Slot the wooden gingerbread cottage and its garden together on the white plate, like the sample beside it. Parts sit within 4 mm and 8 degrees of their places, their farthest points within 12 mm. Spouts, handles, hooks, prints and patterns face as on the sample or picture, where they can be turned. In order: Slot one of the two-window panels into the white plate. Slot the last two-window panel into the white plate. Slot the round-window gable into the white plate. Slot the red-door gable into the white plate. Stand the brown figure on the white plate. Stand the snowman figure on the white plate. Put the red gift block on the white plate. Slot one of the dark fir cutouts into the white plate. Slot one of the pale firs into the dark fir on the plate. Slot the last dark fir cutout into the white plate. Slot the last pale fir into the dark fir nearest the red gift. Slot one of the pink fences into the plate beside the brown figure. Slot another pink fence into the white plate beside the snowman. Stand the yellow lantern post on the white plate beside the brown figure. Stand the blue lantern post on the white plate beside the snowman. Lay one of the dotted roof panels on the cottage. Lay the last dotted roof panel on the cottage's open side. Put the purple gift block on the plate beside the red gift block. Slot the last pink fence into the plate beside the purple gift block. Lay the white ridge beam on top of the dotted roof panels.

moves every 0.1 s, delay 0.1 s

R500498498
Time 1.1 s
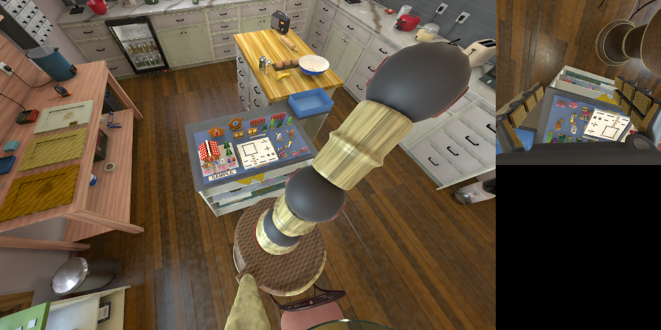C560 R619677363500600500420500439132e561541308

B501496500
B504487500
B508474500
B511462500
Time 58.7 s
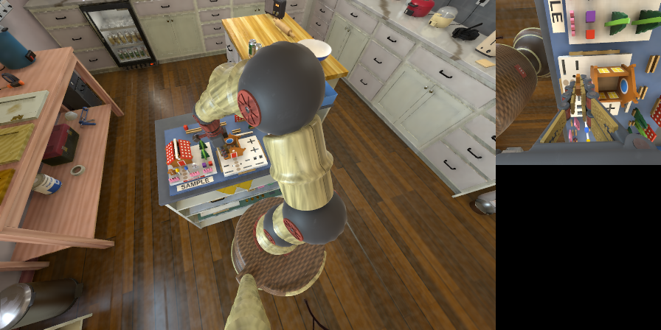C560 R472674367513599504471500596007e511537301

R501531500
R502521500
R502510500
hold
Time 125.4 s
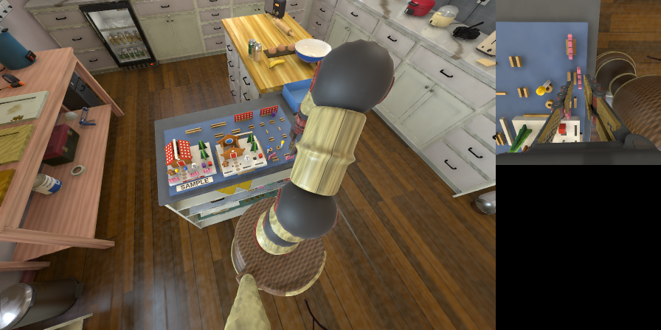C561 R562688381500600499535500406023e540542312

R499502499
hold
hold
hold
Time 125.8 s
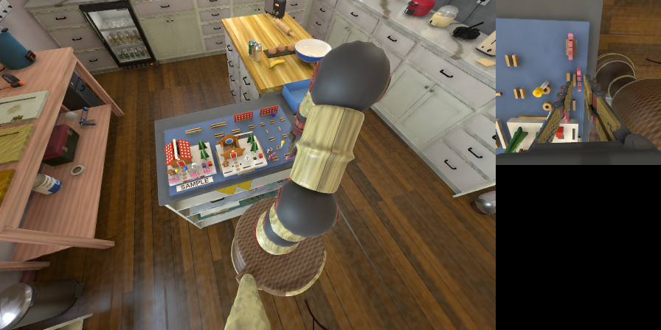C561 R562689381501600499536499407023e540543314

R500503498
R500508497
R500514497
R500516498500500500477
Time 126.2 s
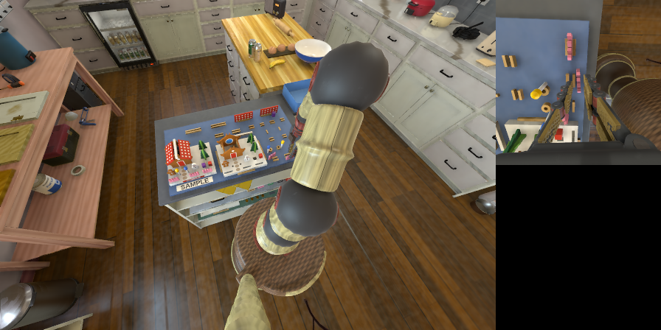C560 R562692381501600499536499407023e541543315

R500514498
R500508499
R499503498
hold
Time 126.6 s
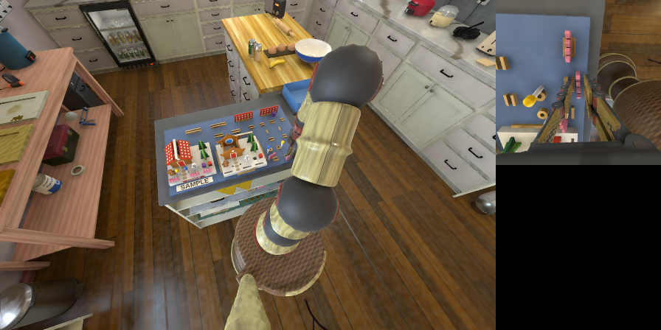C561 R562698380501600499536499407023e542546318

hold
hold
hold
R500499499
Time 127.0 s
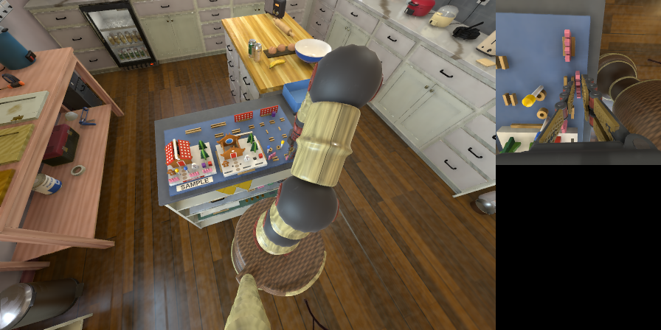C561 R562698380501600499536499407010e542546319

hold
hold
R500490499
R498480498
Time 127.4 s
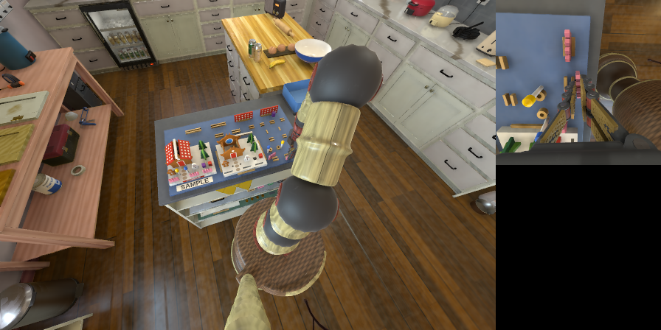C561 R562698380501600499536499407007e542546319

R488473495
R475472491500501501500
R463476489499501502500
R455482486499501502500
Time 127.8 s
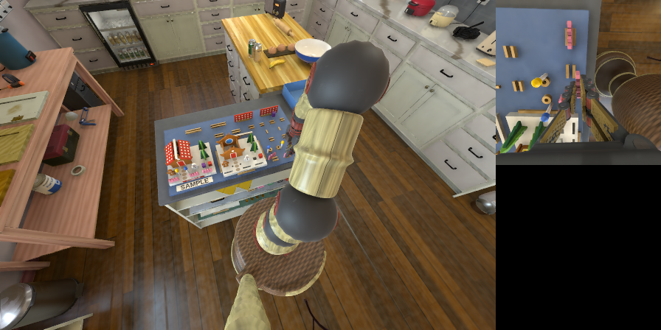C560 R555687378500600500535499406007e538542311

R451487486499501502500
R449490485499502502500
R449492484499502503500
R449494484499501503500
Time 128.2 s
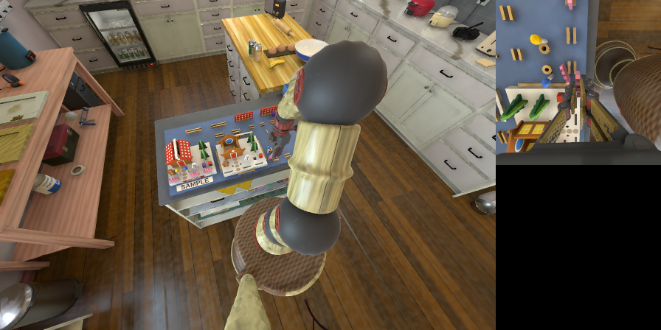C560 R535683373499600498533499406007e531538303

R449495485
R448496484499501502500
R448497484499501503500
R448499484499501503500
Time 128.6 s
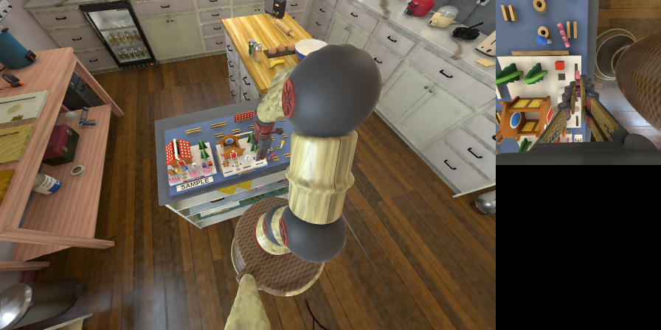C560 R514681368498600498532499405007e526536297

R449501485499501503500
R449503485499502503500
R450505485498502503500
R452507485
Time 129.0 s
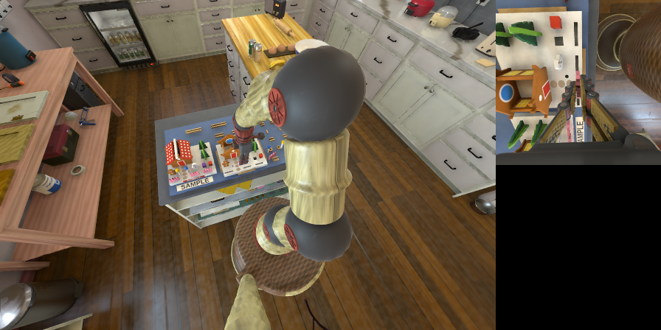C560 R492682362496600497530499405007e522536296

R458511487499501503500
R467514490
R481516494
R493514498499501502500
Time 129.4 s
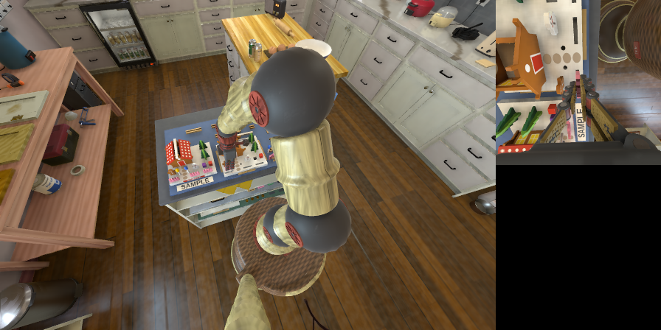C560 R477687357494600496529498404007e516538300

R500509500
hold
hold
hold
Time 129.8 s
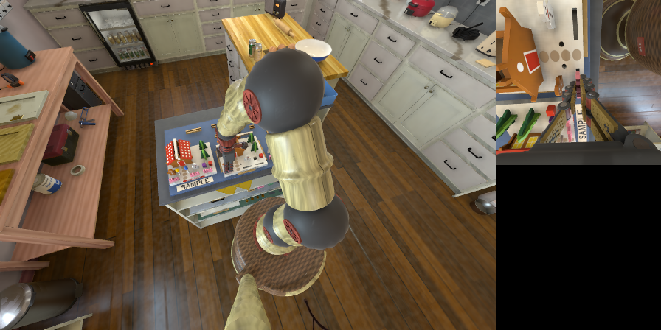C560 R476691357492600495528497404007e514540303

hold
hold
R501499500
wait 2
R502501500501500500500
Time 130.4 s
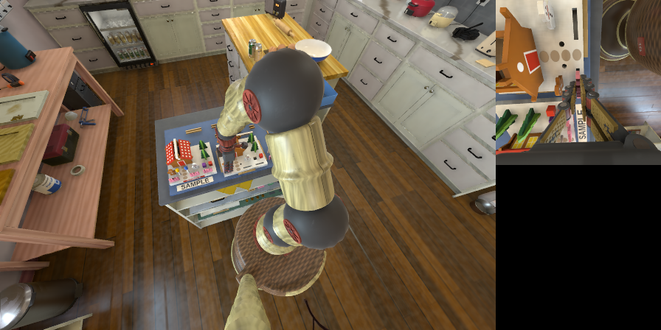C560 R476691357493600495528498404007e513540303

R502503500502500500500
R501505499
R501504499
R503502500
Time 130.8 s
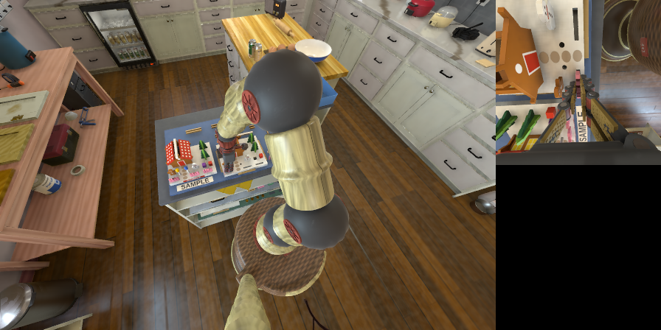C560 R476693357493600497528499404007e513540304

R504502501
R502503500501500498500
R501504500502500495500
R499507500502500494500
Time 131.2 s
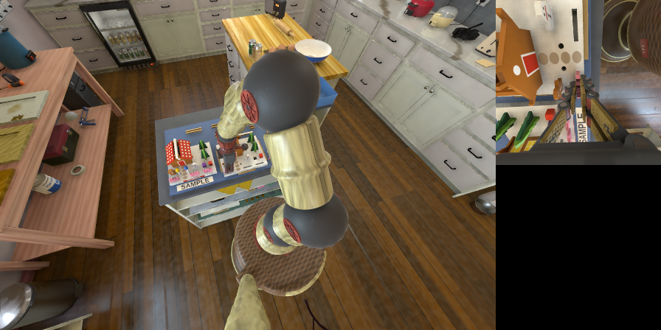C560 R476693358495600498528499404007e513541305

R498509500502500495500
R499509500501500497500
R501508500
R501508500
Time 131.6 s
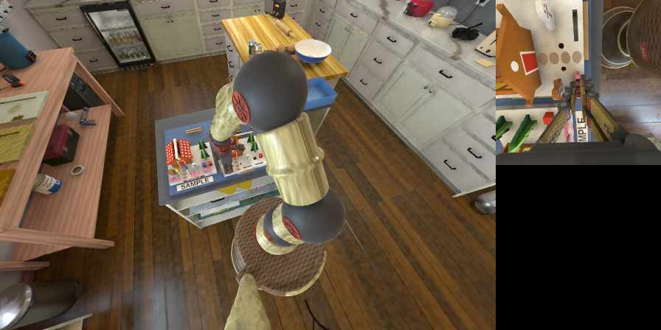C560 R475695358501600499528499404006e509542307

hold
hold
hold
R501507500
R501509500
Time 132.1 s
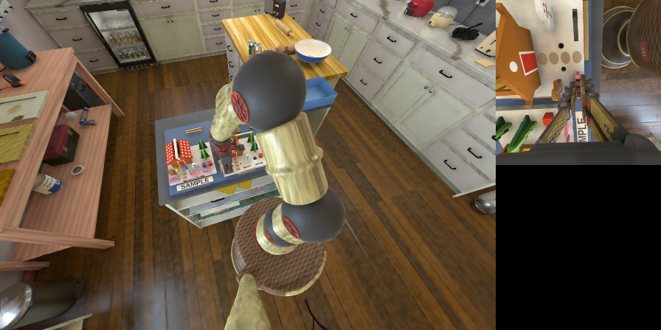C560 R475695358501600499528499404006e509542307

R501509500
R501509500
hold
hold
R501504500501500500511
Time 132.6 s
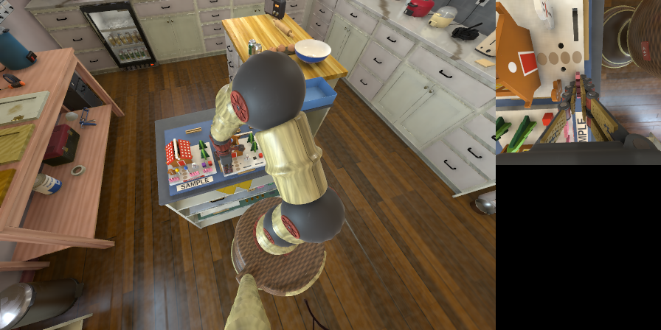C560 R475696358501600499528499404006e508542308

R501500500
R501499500
hold
hold
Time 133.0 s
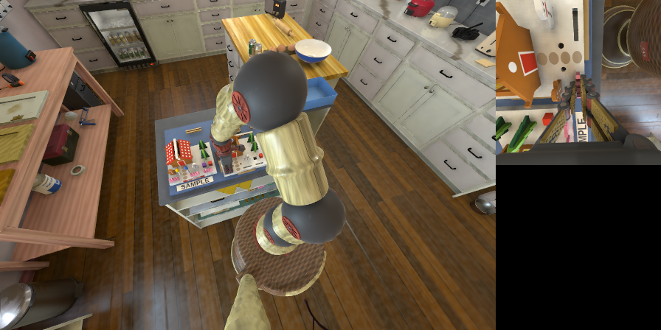C560 R475696358501600499528499404009e509542306

hold
hold
hold
hold
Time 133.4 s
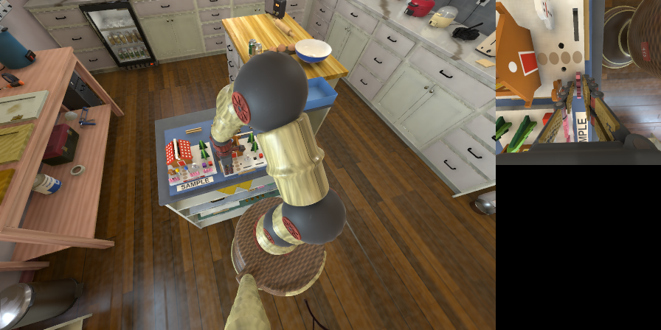C560 R476696357501600500528500404018e509542306

R501489499
R502479500
R509471503500498500500
R519471507499496500500
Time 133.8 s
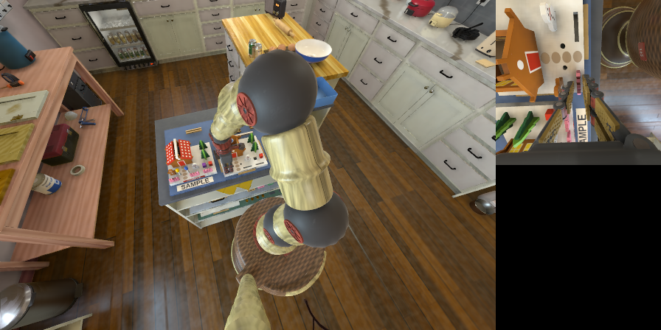C560 R476690357501600500529500404018e511540303

R532475513499494500500
R542481518500493500500
R548487521500493500500
R550491521500494499500
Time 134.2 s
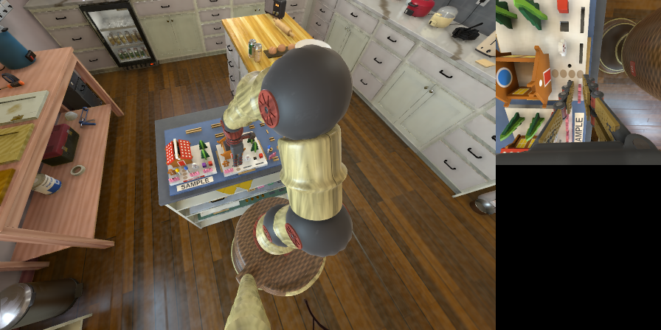C560 R490681363500600499537500407018e519536297

R550494522500494499500
R550497521501493499500
R550499521501493499500
R550502520501493499500
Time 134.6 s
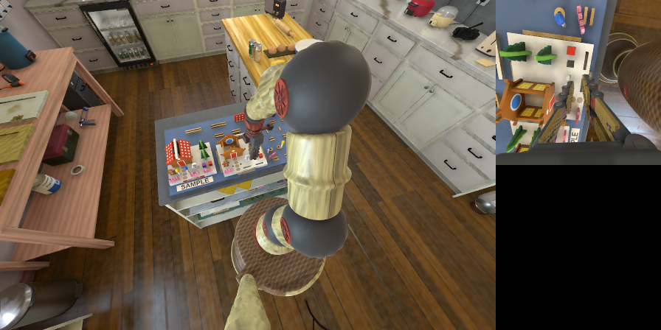C560 R510679372499600499546500411018e524536299

R550505521500493498500
R548508520500493498500
R541513517500493499500
R533516513501494499500
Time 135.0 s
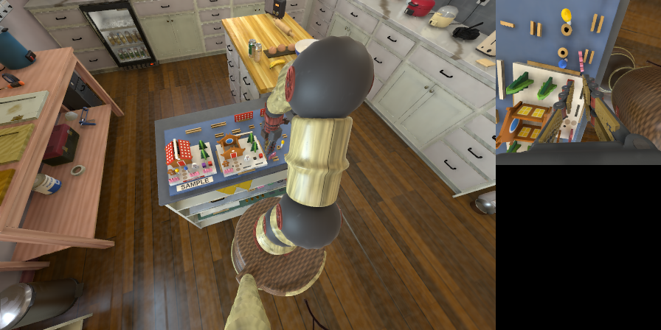C560 R530682380500600499554499416018e528538306

R520517507501496499500
R508515502
R501509499
R499502499
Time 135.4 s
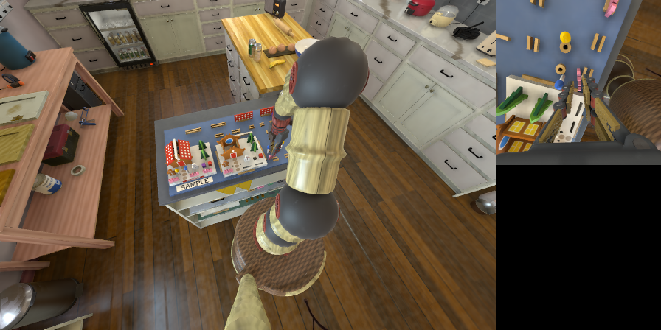C561 R537689383500600499558499419018e531541313

hold
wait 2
R500499499
R500499498
R499499498
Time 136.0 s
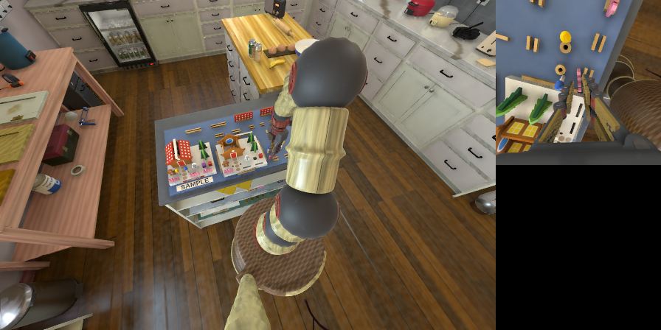C561 R537689383500600499558499419018e531541314

hold
hold
hold
R500503497500499500500
R500508496
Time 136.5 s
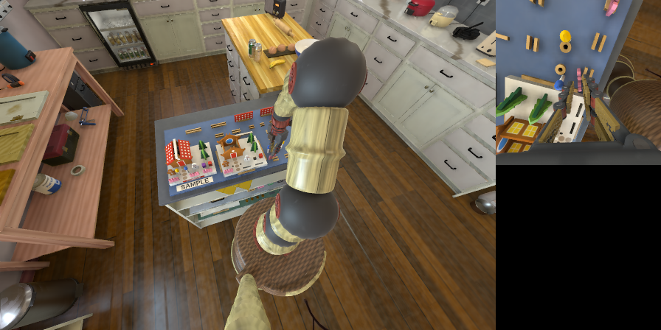C561 R537689383500600500558500419018e531542314

R500514496
R500516498501500500482
R500514499
R500509499
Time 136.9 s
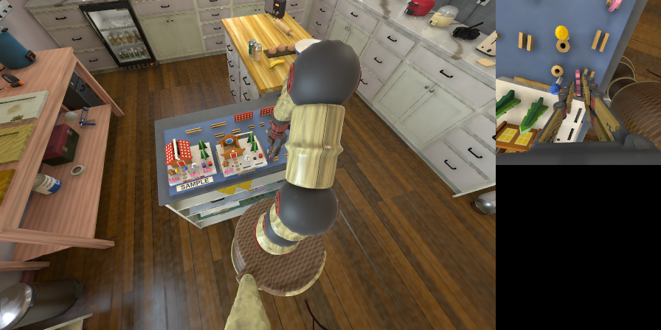C561 R537696382500600500559500419018e532544317

R500503498
hold
hold
hold
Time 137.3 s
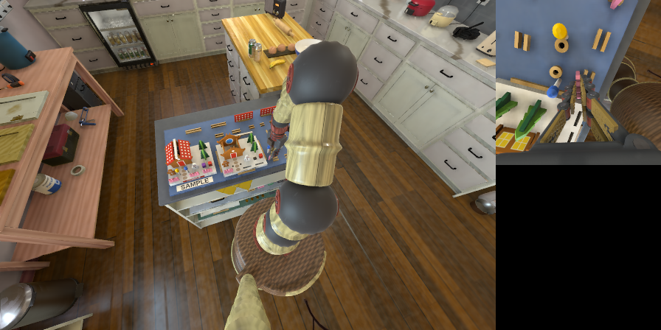C561 R537698382500600500559500419007e532545319

hold
hold
R499489499
R497478498500501500500
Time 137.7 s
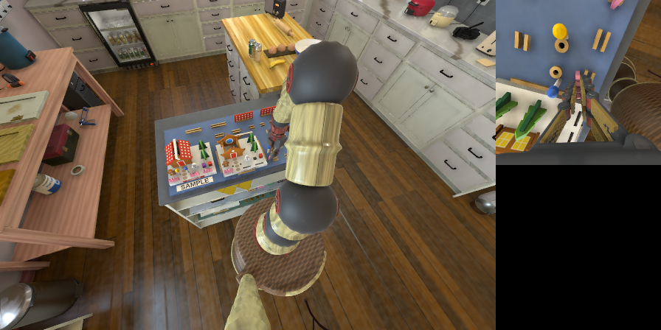C561 R537698382500600500559500419007e532545319

R486472492499505501500
R473474484498508502500
R461480478498510502500
R453486475498512503500
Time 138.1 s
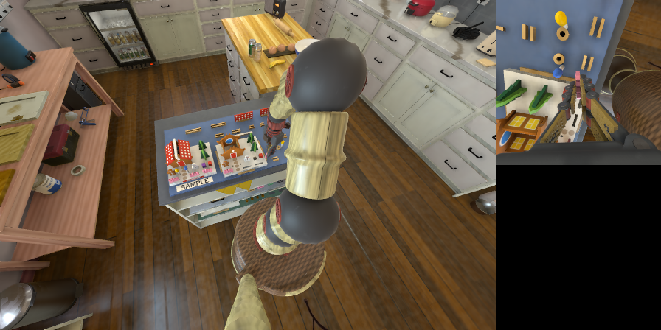C561 R529687378499600499552500415007e529540311

R450493473498512503500
R451497474497512504500
R457503477498511504500
R465508481498510504500
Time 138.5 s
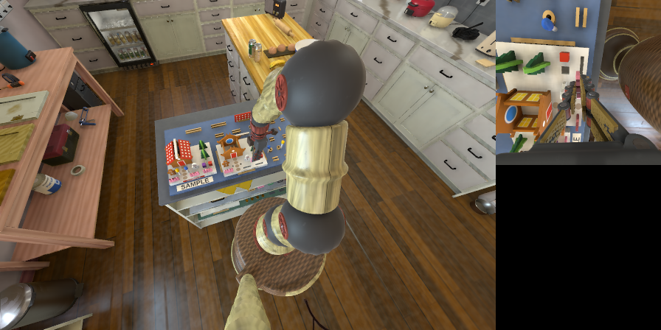C560 R509685369496600497537499407007e525537303

R479513488499507503500
R492514494499504502500
R499509498
hold
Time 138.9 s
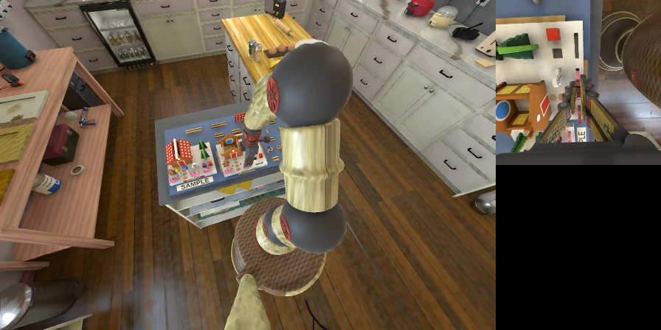C560 R501690365493600496529499404007e522539304

R501500499
hold
hold
hold
R501501499
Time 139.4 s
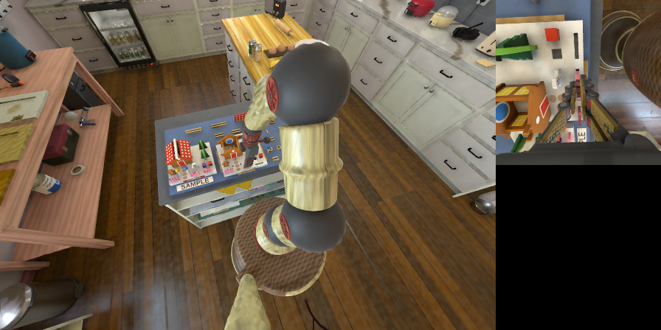C560 R501691365492600496529499404007e522539305

R501503499
R501504499
R501503500
R502502500
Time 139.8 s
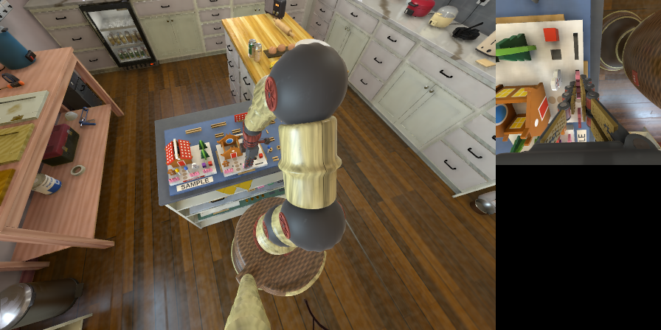C560 R501693365492600496529499404007e521540306

R503501500
R502502499501501497500
R501505499502501494500
R500508499502500493500
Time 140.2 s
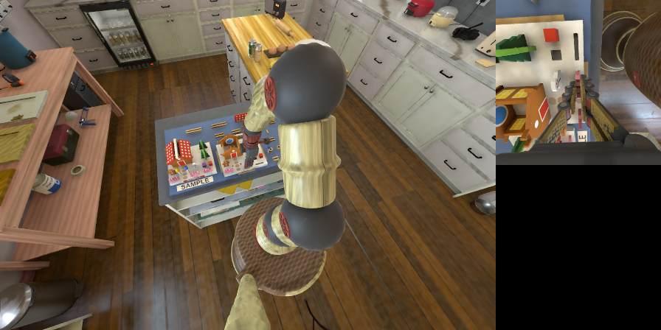C560 R502693365494600497528499404007e522540307

R499510498501499495500
R499511499
R500512499500500499500
R501509499
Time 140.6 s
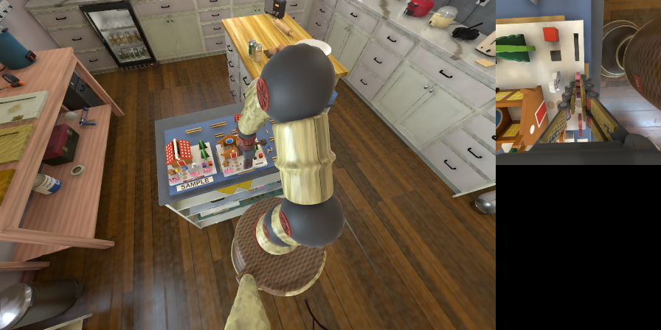C560 R501696365501600499528498404007e518541309

hold
hold
R501504499500500500511
R501500499
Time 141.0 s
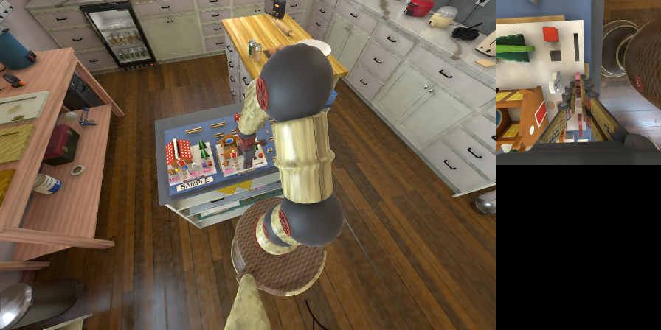C560 R500696366501600499528499404006e518541310

R501499499
hold
hold
R501498498
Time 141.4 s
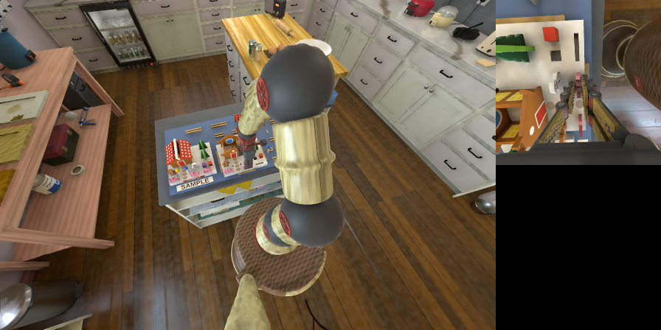C560 R501696365501600499528498404016e519541308

hold
hold
hold
R500488500
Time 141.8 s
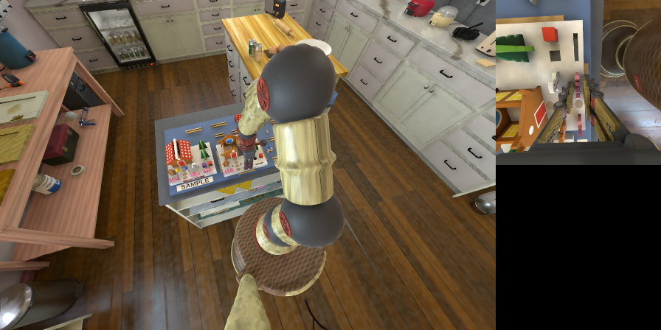C560 R501696365501600499528499404018e519541308

R502477500500501500500
R508467504500507500500
R516464509500514500514
R526467518500518500500
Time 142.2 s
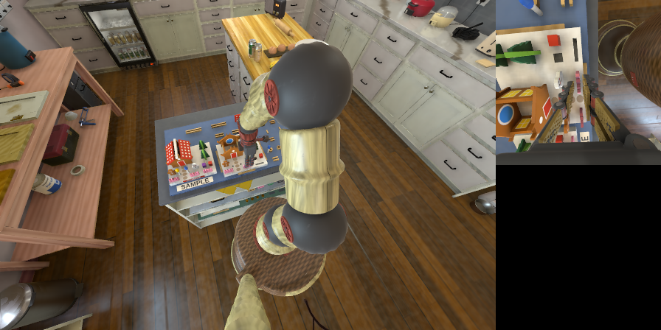C560 R503686366500600499522499402018e521538302

R533474524500520500500
R538482527500520500500
R540485528500520499500
R542489528500520499500
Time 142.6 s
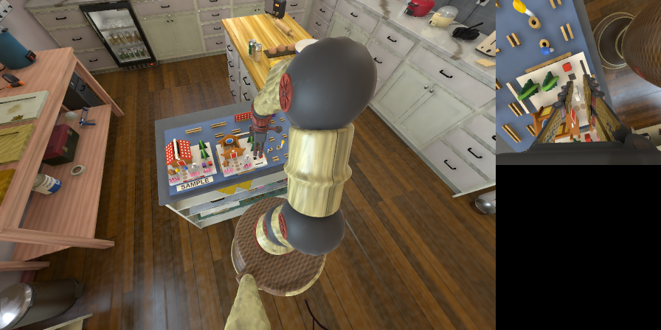C560 R516676376499600499494499400023e525536300

R542491529500521499500
R542494529500521499500
R541497529501520499500
R540501527501520499500
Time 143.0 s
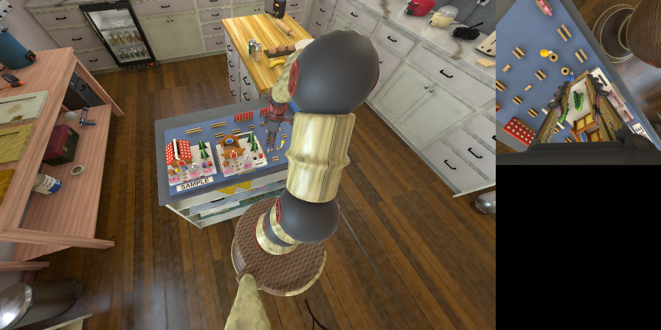C560 R534673388499600499465498407032e530537307

R539503526501520499500
R535508523500520498500
R529513519500519498500
R517516512501514499500
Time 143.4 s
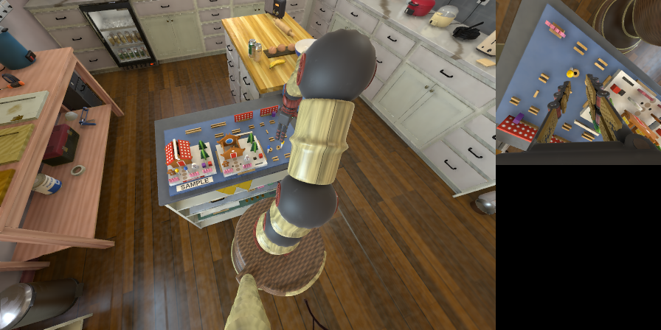C561 R549676398499600499439498420032e535540317

R507516505501508499500
R502509499
R500502498501501499500
hold
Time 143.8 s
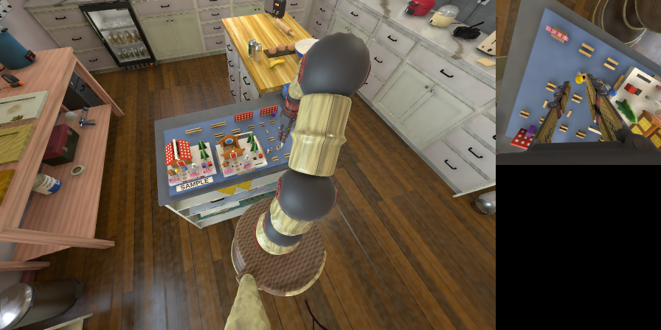C561 R552682400500600499431499427032e537544322

hold
R500503497
R499508496
R499515496
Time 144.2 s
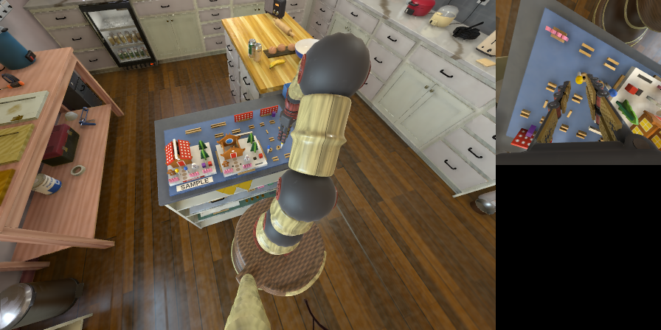C561 R552683400500600500431500427032e537544322

R499518498500500500468
R500516499
R500510499
hold
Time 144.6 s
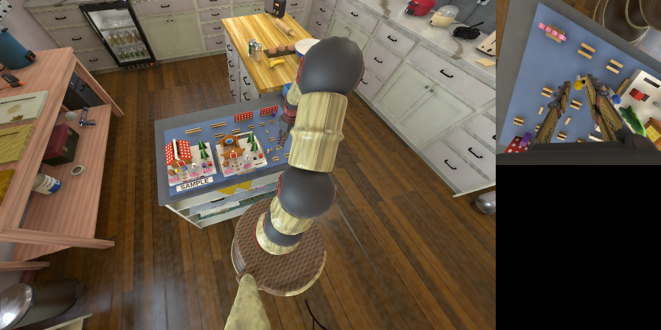C561 R552690399500600499431500427032e538546326

R500500498
hold
hold
hold
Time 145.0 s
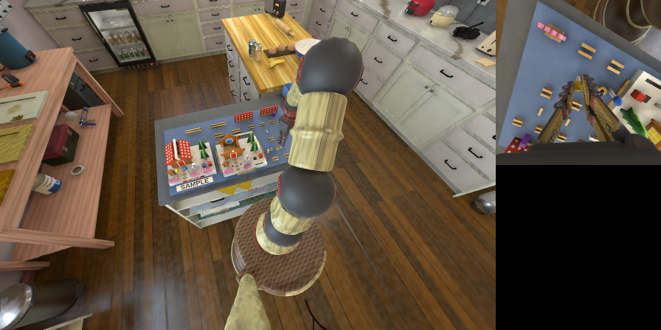C561 R552691399500600499431500427016e538547327

hold
R500488498
R498476498
R492464495501497500500
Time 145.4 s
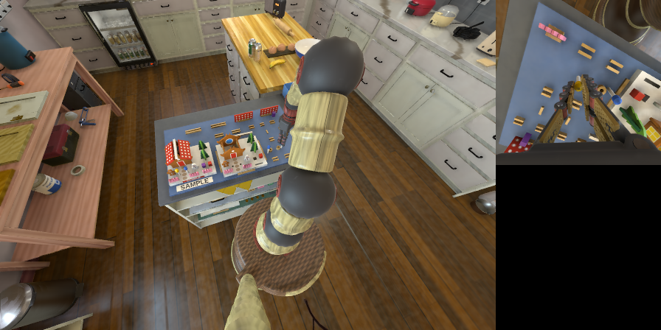C561 R552688399500600499431500427015e538546326

R483461490501494499500
R470465484501492499500
R459474477501491499500
R453482475501490499500
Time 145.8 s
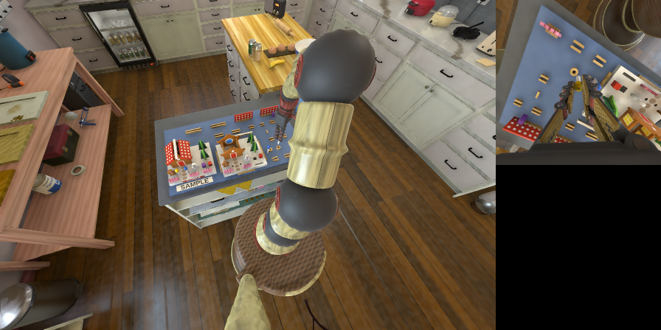C561 R543674395502600501438502422015e533540314

R451487474501491499500
R450491474501491500500
R450494473502491500500
R450497473502491500500
